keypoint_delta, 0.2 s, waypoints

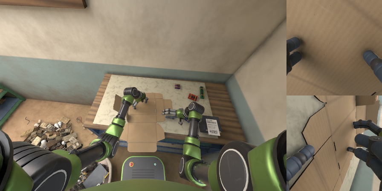R 175 804 359, -88 45 16, -44 -89 8, 59, tips 0 -38 145, 12 38 146, -12 38 146. L -25 832 468, -1 100 1, 88 0 47, 91, tips 0 52 145, 12 -56 146, -12 -56 146. Base. Head 0 56. Camera 1719, 0 83 56, 100 0 0

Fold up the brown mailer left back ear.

R492494501499502499497493500t500500501i500499500m500500500 L497511498490500493515502507t500500501i500505501m500505501 B500500500 E501500
